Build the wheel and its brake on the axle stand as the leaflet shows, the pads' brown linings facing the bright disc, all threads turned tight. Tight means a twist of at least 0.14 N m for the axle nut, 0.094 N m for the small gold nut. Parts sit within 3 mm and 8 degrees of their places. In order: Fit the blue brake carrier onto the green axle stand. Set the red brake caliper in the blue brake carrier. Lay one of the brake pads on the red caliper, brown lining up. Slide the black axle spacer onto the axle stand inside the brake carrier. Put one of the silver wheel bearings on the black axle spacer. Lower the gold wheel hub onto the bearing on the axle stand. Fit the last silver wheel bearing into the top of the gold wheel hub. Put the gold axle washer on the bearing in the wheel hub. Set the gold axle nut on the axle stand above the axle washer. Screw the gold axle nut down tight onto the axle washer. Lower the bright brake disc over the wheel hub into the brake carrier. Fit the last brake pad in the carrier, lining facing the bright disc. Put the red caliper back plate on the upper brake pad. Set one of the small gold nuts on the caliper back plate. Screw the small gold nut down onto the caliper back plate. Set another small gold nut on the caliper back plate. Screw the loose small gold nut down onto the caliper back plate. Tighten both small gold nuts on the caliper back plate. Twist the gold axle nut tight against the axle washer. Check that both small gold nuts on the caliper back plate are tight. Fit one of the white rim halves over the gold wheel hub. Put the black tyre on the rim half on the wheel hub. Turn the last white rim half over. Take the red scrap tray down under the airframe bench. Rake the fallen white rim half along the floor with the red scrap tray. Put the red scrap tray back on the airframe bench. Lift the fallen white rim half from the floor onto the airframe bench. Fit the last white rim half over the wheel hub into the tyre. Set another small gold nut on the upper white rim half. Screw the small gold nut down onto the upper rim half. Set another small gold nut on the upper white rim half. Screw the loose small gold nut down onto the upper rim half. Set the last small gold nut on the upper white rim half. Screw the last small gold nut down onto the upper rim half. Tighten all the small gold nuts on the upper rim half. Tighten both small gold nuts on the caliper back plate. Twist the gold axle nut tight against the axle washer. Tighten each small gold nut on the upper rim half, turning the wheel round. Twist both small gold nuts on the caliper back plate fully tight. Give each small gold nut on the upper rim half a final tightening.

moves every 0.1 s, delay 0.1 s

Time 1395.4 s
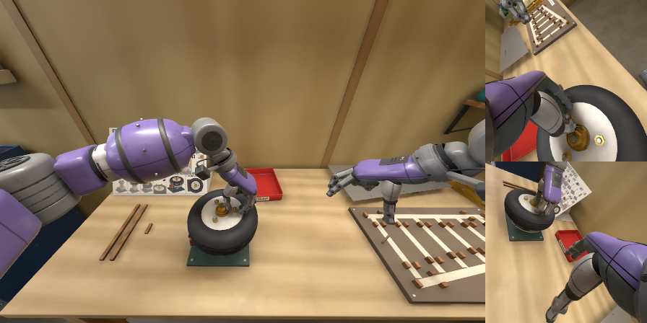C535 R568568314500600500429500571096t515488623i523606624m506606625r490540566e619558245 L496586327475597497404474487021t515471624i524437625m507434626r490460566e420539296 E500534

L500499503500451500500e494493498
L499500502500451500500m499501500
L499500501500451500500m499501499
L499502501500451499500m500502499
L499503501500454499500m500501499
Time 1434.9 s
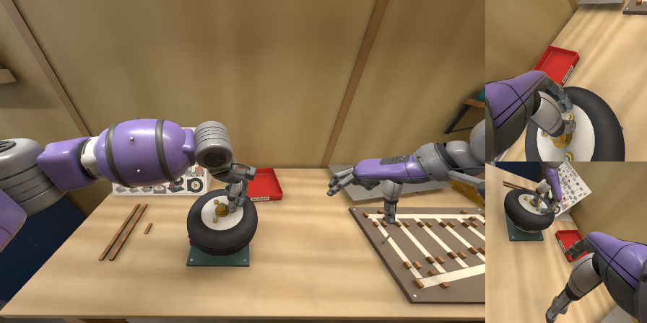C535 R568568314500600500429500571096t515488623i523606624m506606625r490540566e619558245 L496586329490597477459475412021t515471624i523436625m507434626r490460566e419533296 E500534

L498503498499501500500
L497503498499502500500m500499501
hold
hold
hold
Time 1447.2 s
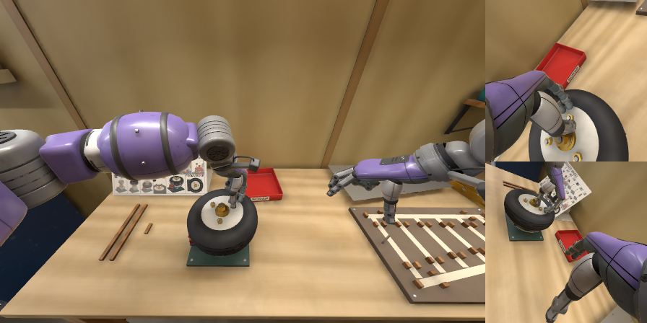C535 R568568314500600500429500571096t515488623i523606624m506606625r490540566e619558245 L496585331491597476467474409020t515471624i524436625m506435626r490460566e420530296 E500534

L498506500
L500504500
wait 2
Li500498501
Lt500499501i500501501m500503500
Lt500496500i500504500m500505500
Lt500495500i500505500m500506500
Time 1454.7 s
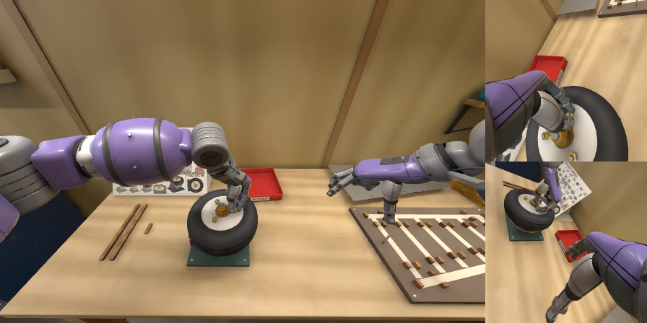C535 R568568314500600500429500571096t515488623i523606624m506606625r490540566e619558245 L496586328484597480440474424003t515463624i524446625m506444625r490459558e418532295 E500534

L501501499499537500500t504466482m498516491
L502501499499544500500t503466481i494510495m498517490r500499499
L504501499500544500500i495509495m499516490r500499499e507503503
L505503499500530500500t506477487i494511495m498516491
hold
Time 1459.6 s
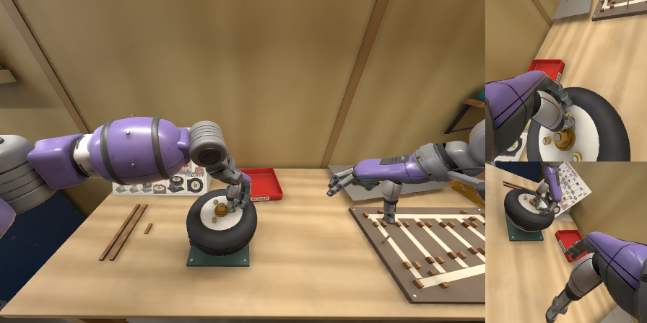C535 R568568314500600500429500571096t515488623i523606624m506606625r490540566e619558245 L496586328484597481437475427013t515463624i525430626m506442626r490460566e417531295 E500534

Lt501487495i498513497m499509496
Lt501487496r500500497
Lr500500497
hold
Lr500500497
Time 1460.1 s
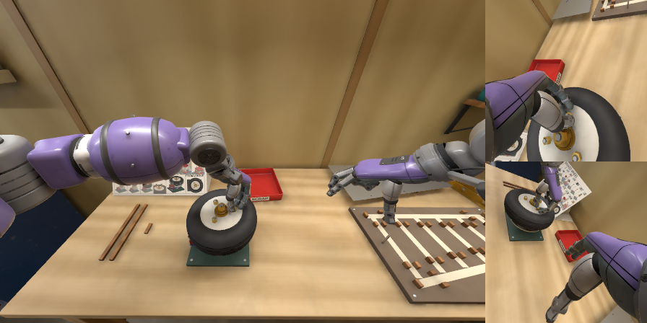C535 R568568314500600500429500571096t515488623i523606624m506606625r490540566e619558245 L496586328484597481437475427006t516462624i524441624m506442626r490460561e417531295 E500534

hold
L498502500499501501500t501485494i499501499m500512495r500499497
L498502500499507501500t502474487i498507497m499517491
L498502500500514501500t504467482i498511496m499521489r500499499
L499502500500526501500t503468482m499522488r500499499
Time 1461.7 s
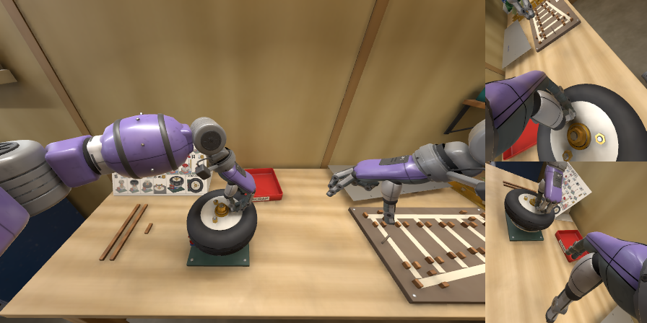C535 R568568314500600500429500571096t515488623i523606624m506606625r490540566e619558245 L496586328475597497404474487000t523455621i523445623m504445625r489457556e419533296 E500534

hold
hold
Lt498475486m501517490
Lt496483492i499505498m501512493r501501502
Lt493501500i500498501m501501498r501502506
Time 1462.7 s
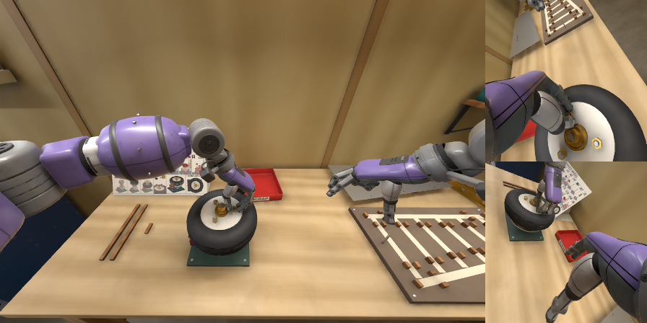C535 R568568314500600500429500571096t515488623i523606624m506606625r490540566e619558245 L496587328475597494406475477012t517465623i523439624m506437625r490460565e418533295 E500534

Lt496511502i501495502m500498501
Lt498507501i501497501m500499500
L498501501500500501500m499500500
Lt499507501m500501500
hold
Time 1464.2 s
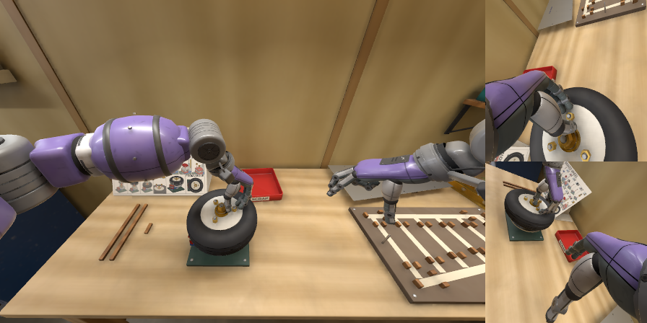C535 R568568314500600500429500571096t515488623i523606624m506606625r490540566e619558245 L496586329480597484424475440022t515473625i523437625m506436625r490459566e417531295 E500534

Lt500493499i501504500m500505500
hold
Lt500493499i500504500m500505500
Li500504500m500505500
Lt500495500i500504500m500505500
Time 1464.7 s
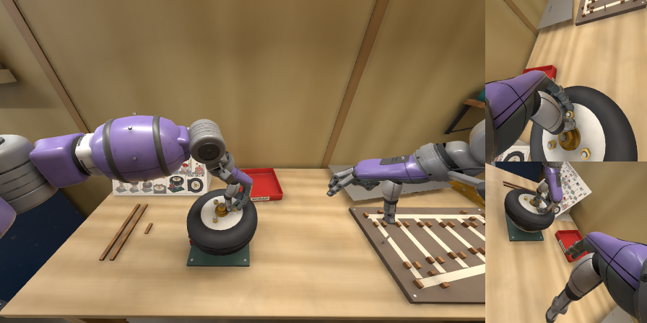C535 R568568314500600500429500571096t515488623i523606624m506606625r490540566e619558245 L496586329480597484424474440011t515467625i524441625m507442625r490459566e417531295 E500534

Lt500494500i500499500m500499500
Lt500493499m500498499
Lt500492499
Lt500492499
Lt500493497i499503499m500503499r500500499
Lt501488495i499505498m499506498r500500497
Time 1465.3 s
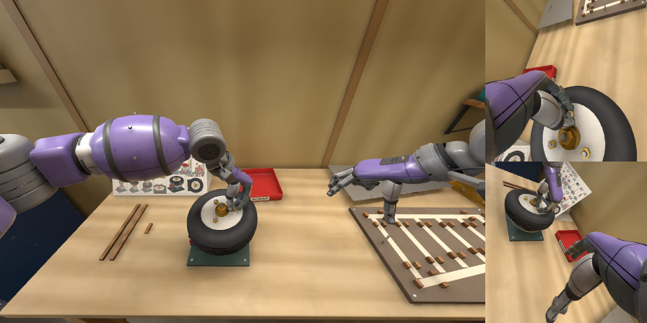C535 R568568314500600500429500571096t515488623i523606624m506606625r490540566e619558245 L496586329479597484424474440008t515463626i524440625m507441625r490459566e417531295 E500534

Lt501484494i498507498m499508497
Lt501490497i499504499m500505498r500500497
Lt501494498m500501500r500500497
Lm500498501r500500497
Lr500499498
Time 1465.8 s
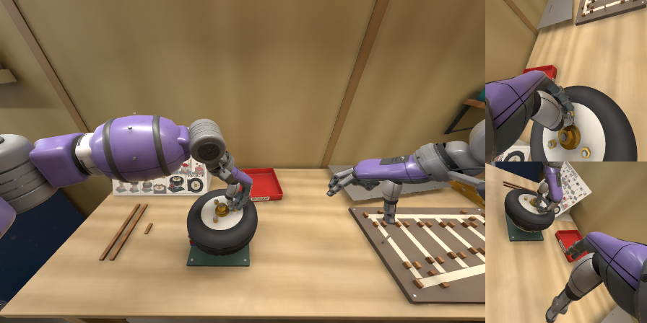C535 R568568314500600500429500571096t515488623i523606624m506606625r490540566e619558245 L496586329480597484424474440002t515461624i524441625m506446624r490459561e417531295 E500534

hold
L499502498500503500500
L499502497500506500500
L499502497500507500500
L499502497499506500500
L499502497499504500500
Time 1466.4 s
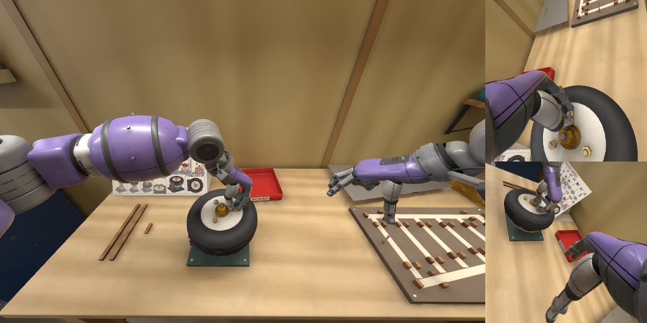C535 R568568314500600500429500571096t515488623i523606624m506606625r490540566e619558245 L495586328479597486421475444003t515461624i524441625m506446624r490458560e417531294 E500534

hold
hold
hold
L501502500500506500500t500495499i499506498r500500501
L502502500500513500500
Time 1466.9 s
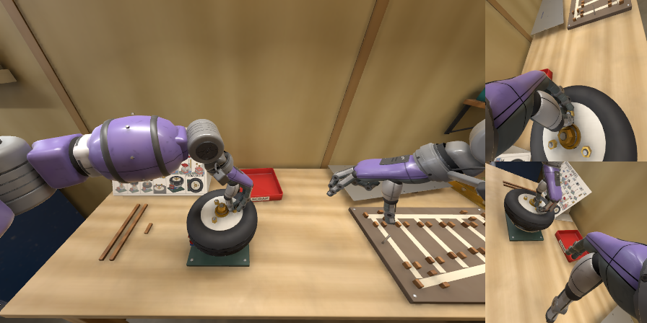C535 R568568314500600500429500571096t515488623i523606624m506606625r490540566e619558245 L495586328479597486419474447003t515460624i524441625m506445624r490458560e416531294 E500534

L502502499500524501500r500501502
L501502499500533501500
L500502498499538500500
L500502498499538500500e509503504
L500502498500526500500
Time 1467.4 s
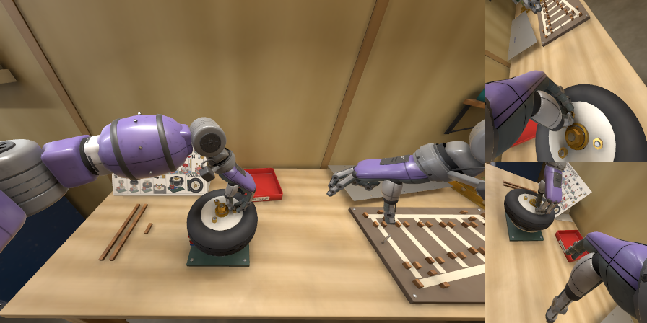C535 R568568314500600500429500571096t515488623i523606624m506606625r490540566e619558245 L496586328474597497404474486004t515461624i524441625m506445624r490459562e419533296 E500534

Lt501492498m500501500
hold
Lt501490497i498507498m500502499r500500499
Lt501492497i499505498
Lt500498499i500502499m500501499r500499500
Lt500501500i500499500m500499500r500500501
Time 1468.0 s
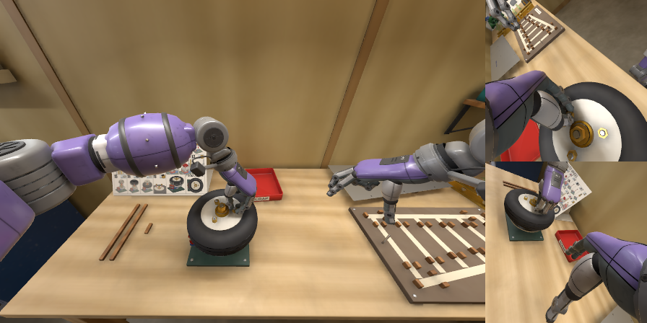C535 R568568314500600500429500571096t515488623i523606624m506606625r490540566e619558245 L496586328474597503404474508004t515462624i524442625m506444624r490459561e421533296 E500534

Lt500501500i500498500m500498500
Lt500502500i500498500m500497500
Lt500503500i500497500m500497500
Lt500508500i500494500m500494500
Lt501510501i500492501m500496501r500500502
L499501501t501510501i500493501r500500503
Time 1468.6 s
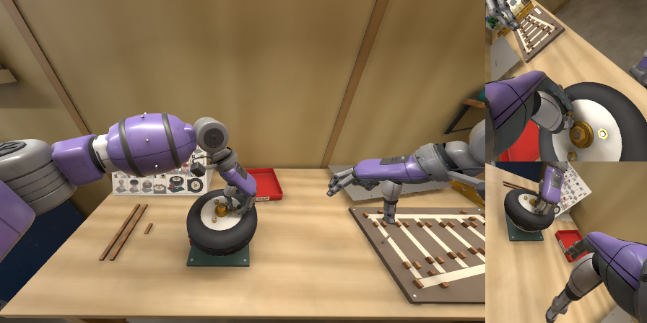C535 R568568314500600500429500571096t515488623i523606624m506606625r490540566e619558245 L496586328474597503404474508012t514464623i524438624m506438624r490459562e421534296 E500534

Lt501510501i500493501m501499501
Lt500507501i500494501
Lt500505501i500497501r500500501
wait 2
L498500502500483500500
L498499503500465500500
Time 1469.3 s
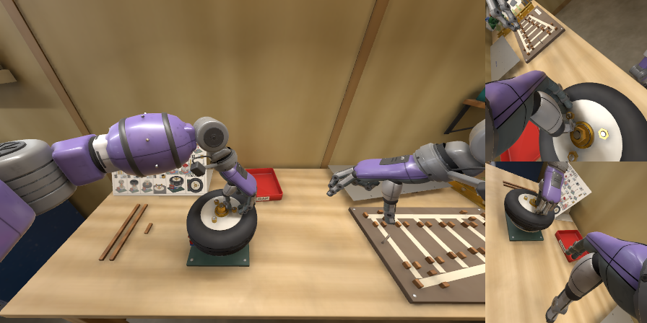C535 R568568314500600500429500571096t515488623i523606624m506606625r490540566e619558245 L496586328474597503404474508020t515469624i523434625m507437625r490459566e421534297 E500534

L498500502500456500500t500505501i501497501
L499503502500459500500i501498501
L499503502500473500500e496494498
hold
Lt500502501i500497501
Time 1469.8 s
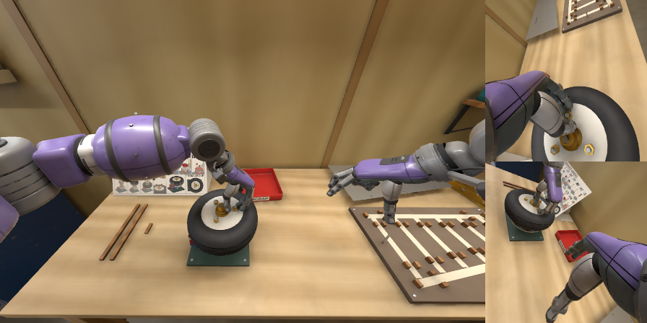C535 R568568314500600500429500571096t515488623i523606624m506606625r490540566e619558245 L496586328478597487416474451022t515472624i524435625m507437625r490459566e417531295 E500534

hold
Lt500499501i500501501m500503500
Lt500494500i500505500m500505500
Lt500492499i500506500m500506500
Lt500492499i500506500m500503500
Lt500494499i500505500m500500499
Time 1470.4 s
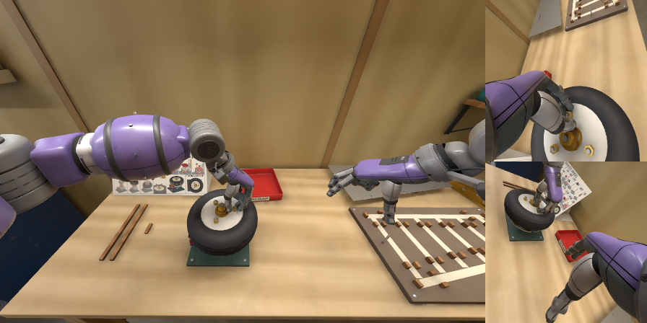C535 R568568314500600500429500571096t515488623i523606624m506606625r490540566e619558245 L496586328478597487417475450013t515467625i524440625m507440626r490459566e417531295 E500534

Lt499494499i500506499
Lt499493499i499501499
hold
Lt500493499
Li500501500m500501500
Lt501493498i500503499m499503499
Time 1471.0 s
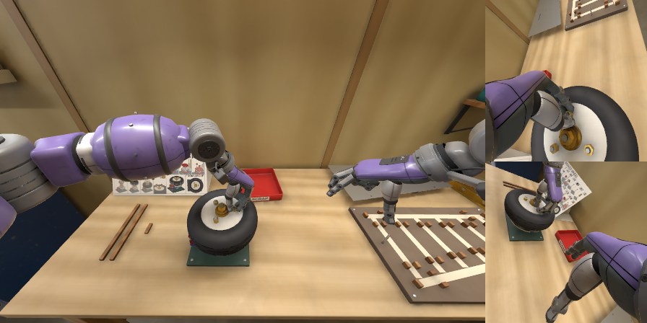C535 R568568314500600500429500571096t515488623i523606624m506606625r490540566e619558245 L496586328478597487418474450009t515464625i524442625m507439625r490459566e417531295 E500534

Lt501488496i499506498m499505498r500500497
Lt502484494i498508497m499507497
Lm500507497r500500497
Lr500500497
Lt500489496m500508497
Lr500500497
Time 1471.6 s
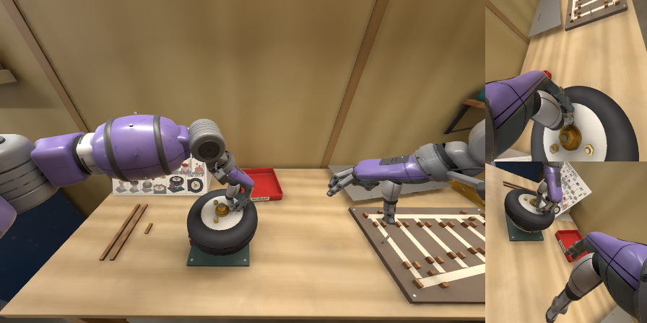C535 R568568314500600500429500571096t515488623i523606624m506606625r490540566e619558245 L496586328478597487417474450003t516459624i524444625m506439625r490459562e417531295 E500534

L500502500500501500500t500485494i498508497m500509496r500500497
L500502500500506500500t501475488i497513495m500514493
L500502500500513500500t502471485i497515493m499516491r500499498
L500502499500523500500m499517491
L499502499500532501500i498512495r499499498
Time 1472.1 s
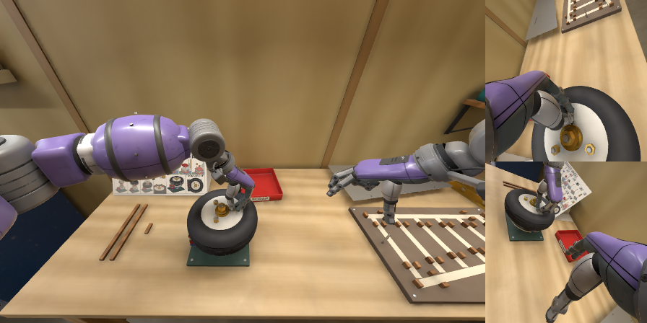C535 R568568314500600500429500571096t515488623i523606624m506606625r490540566e619558245 L496586328477597489414475457000t516458623i523447624m506440625r490459558e417531295 E500534

L499502499499538501500i499505498m500519490r499499499
L500502499499538500500t500475487i498508496m500518490r500499499
L500502500499526500500
L501502501500512500500
Lt499476488m503516491
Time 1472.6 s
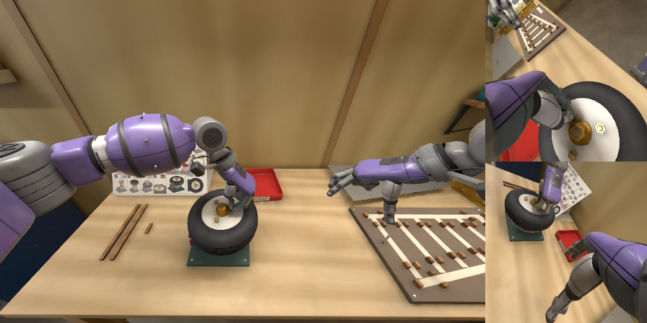C535 R568568314500600500429500571096t515488623i523606624m506606625r490540566e620558245 L496586328474597503404474509000t517455622i522451622m502442624r490457556e421534297 E500534

Lt503474486m503514493
Lt502480490i499506497m503511494
Lt501493497i499502499m501504498
Lt500501500i499500500m499500500
Lt501501500i500499500m499499500
Lt501501500i500498500m499498500
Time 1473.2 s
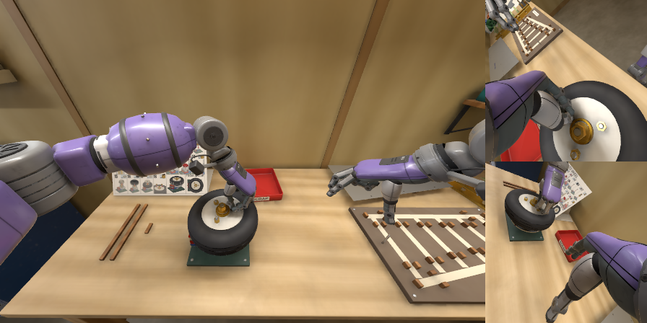C535 R568568314500600500429500571096t515488623i523606624m506606625r490540566e620558245 L496586328474597503404474511000t515459623i522451622m502441625r490457556e421534297 E500534

Li500496501m499497500
Lt502505500i501491502m500494500r500501502
Lt501508500i501486503m502494500r500501505
Lt501509501i501483504m503497500r500502506
L500501500t499509502i500492502m503499501r500502506
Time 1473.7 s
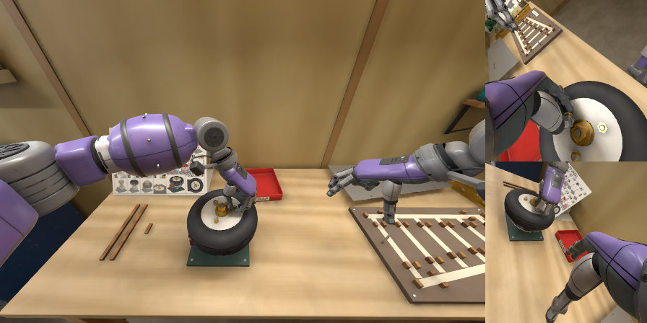C535 R568568314500600500429500571096t515488623i523606624m506606625r490540566e619558245 L496587328474597503404474511011t516463623i523440624m503435624r490458559e421534297 E500534

Lt499509502m502499501r500501505
Lt499505501i501497501m502499501
Lm502499501
Lt499504501i501497501r500500501
Lt499505501i501497502
L499501500500498500500m501498501
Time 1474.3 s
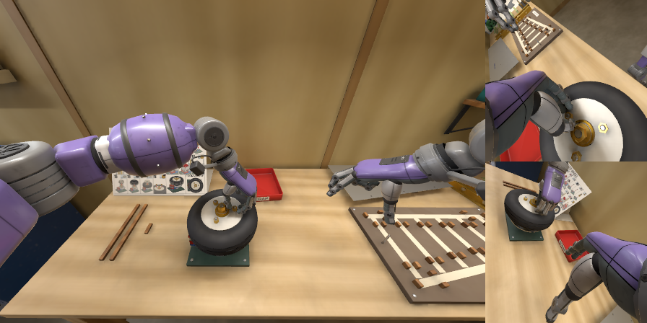C535 R568568314500600500429500571096t515488623i523606624m506606625r490540566e619558245 L496586328474597503404474511018t515469624i524437625m507435625r490460566e421534297 E500534

L499500502500484500500e495494498
L499499504500469500500t500505501i501496501m500498500
L499499504500461500500
L499500502500460500500m499501499
L499502502500459500500i500498500m499503500
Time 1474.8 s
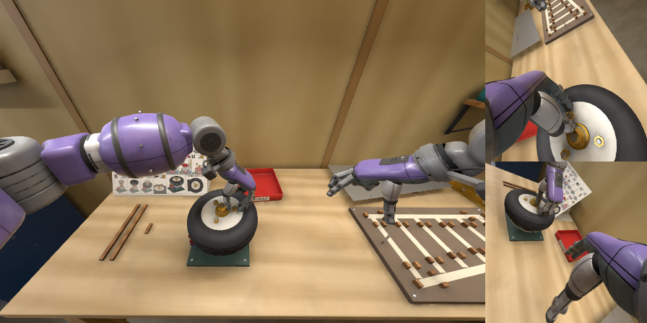C535 R568568314500600500429500571096t515488623i523606624m506606625r490540566e619558245 L496586329475597492408474470022t514471624i524435626m507433625r490460566e419532296 E500534

L499504501500461500500e498493499
L499504500500475500500
L499503500500490500500t500499500
Lt500497500
hold
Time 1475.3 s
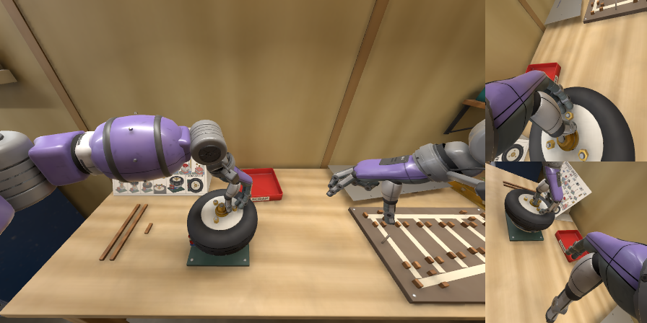C535 R568568314500600500429500571096t515488623i523606624m506606625r490540566e619558245 L496586329482597483430475433022t515473625i524437625m506436626r490460566e417530295 E500534

Lt500496500i500501501m500503500
Lt500493500i500504500m500506500
Li500505500
Lt500494500i500506500m500506500
Lt500493499i500505500m500501499
Lt500492499i500506500
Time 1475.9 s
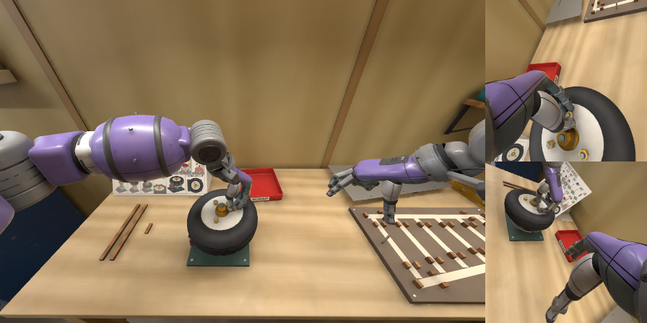C535 R568568314500600500429500571096t515488623i523606624m506606625r490540566e619558245 L496586329482597483430475433010t515466625i524442626m506441626r490460566e417529295 E500534

Lt500491499i499501499
Lt500494498i499503499m500503499
Lt501489496i498505498m500506498r500500498
Lt502484494i498509497m500508497r500500497
L500502500m499508497r500500497
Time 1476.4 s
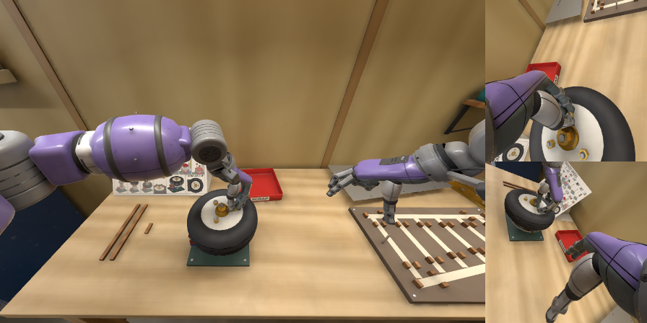C535 R568568314500600500429500571096t515488623i523606624m506606625r490540566e619558245 L496586329481597483430474433005t515463625i524444626m506441625r490460566e418529295 E500534

Lr500500497
L499502498499505500500m499509496r500500497
L499502496499509500500r500500497
L499502496500511500500
L499502495500511500500t501486495r500499497
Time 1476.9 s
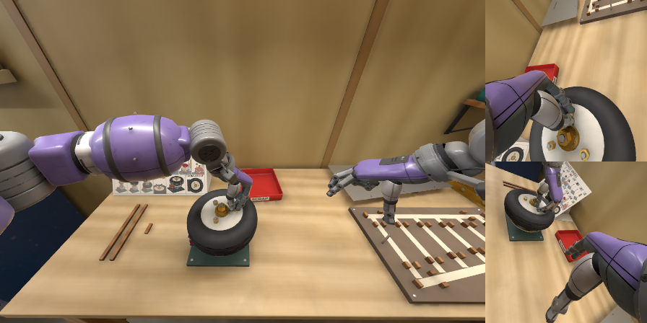C535 R568568314500600500429500571096t515488623i523606624m506606625r490540566e619558245 L496586328481597484426474437003t515462625i524446626m506442625r490460560e417530295 E500534

L499502496499508500500
hold
Lr500499498
hold
hold
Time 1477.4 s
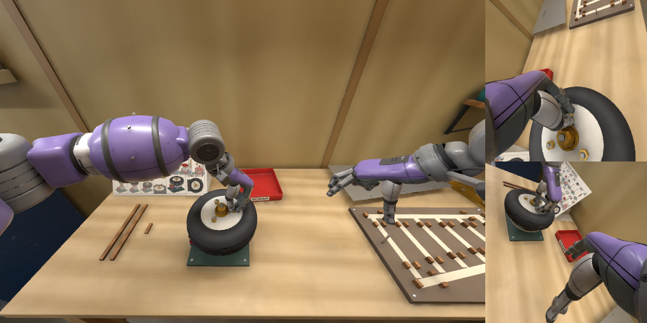C535 R568568314500600500429500571096t515488623i523606624m506606625r490540566e619558245 L496586327479597486420475445003t515462624i524446625m506442625r490459557e417530295 E500534

hold
L500502500500506501500t501483494i498508497m500511495r500499500
L501502500500514501500t502473488i497513494m500516492
L501502500499526500500t503469484i496515493m499518490
L500502499499536500500t503468484
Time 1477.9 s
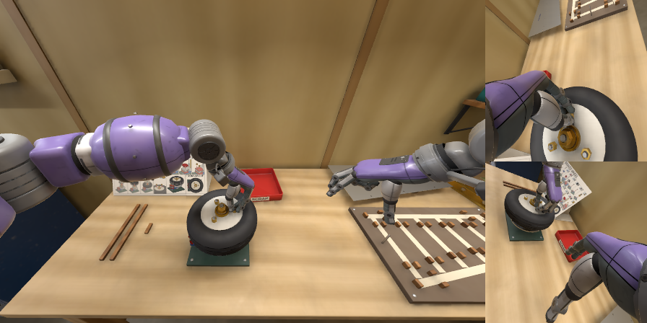C535 R568568314500600500429500571096t515488623i523606624m506606625r490540566e619558245 L496586328477597488416474452003t515462624i524446625m507442625r490457556e417531295 E500534

L500502498500543500500e508505504
L499503498500542500500
L499503499499529500500
Lt499467484i499517493m496516492
Lt497467483m496514492
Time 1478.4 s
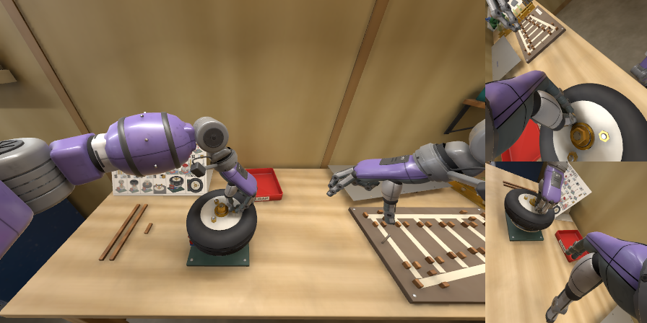C535 R568568314500600500429500571096t515488623i523606624m506606625r490540566e619558245 L496586328475597504404475510003t519463625i521445625m509444624r490457556e421533297 E500534

hold
Li497503498m502514492
Lt504473486i496507496m502503499
Lt504475487
Lt502484492i498504497m500498501r500501502
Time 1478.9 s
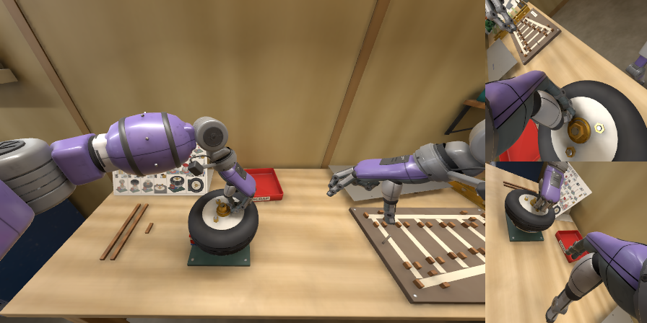C535 R568568314500600500429500571096t515488623i523606624m506606625r490540566e620558245 L495586328474596504404474512000t516454622i524451623m506455619r490457556e421533297 E500534

Lt500502500i500494501m501489505r500502506
Lt499514502i501487502m501482506r500501507
Lt499515503i502486503r500501506
Li502484504m501481507r500501505
Lt500507501i502482504m501479508
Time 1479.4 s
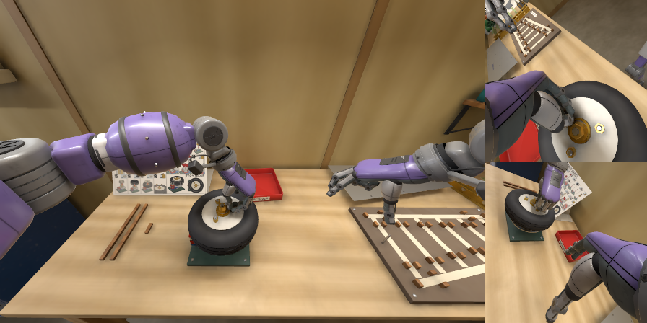C535 R568568314500600500429500571096t515488623i523606624m506606625r490540566e620558245 L495586328474596503404474512000t515464623i523449622m506452619r490459563e421533297 E500534

Lt500508501i502480504m501476509
Lt500510501i501479504m501473509
Lt500511502i500478505m501470509
Lt500510502i498488502m501473507
Lt500505501i499503500m501474507
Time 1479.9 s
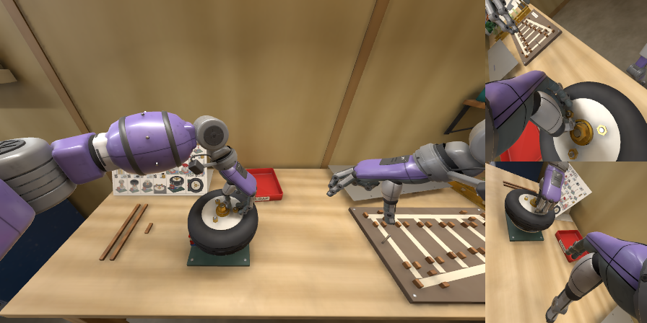C535 R568568314500600500429500571096t515488623i523606624m506606625r490540566e619558245 L496586328474597504404474512020t515470624i524428626m506442621r490460566e421533297 E500534

Li500504500m500498501
Lt500502501i500505500m500501502
Li500505499m500503501
Lm500503501
Lt500500501m500503500
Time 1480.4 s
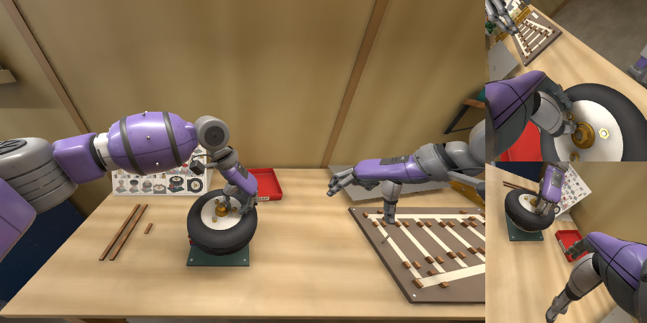C535 R568568314500600500429500571096t515488623i523606624m506606625r490540566e619558245 L497586328475597504404474512026t515473625i523434626m506430627r490460566e421533297 E500534

L498504501500497500500t500499500m500503500
L498503502500479500500m500503499
L497502503499460500500m500503499
L497503502499449499500m500502499e487491494
L498505501500451499500t503501500
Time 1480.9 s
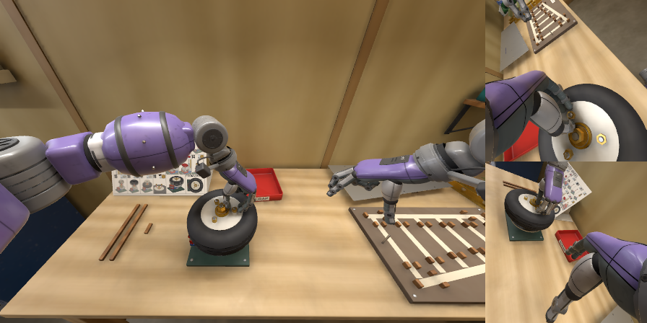C535 R568568314500600500429500571096t515488623i523606624m506606625r490540566e619558245 L496585328473596496405473485020t513470624i523436625m506435626r490460566e419532296 E500534

L499505500500467499500
L500505499500487499500t504502501
Lt506501501
Lt506501501
L499504498t506500500
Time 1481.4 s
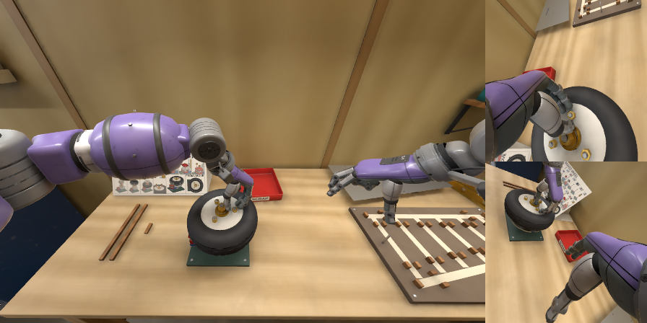C535 R568568314500600500429500571096t515488623i523606624m506606625r490540566e619558245 L496586328479597485422474442021t513471624i523436625m506436626r490460566e417529295 E500534

L500504497499502500500t506500500
L501504496499503500500
L501504496t506500501
L501502497500501499500t499499500
Lt497499500i501499501
L500502499
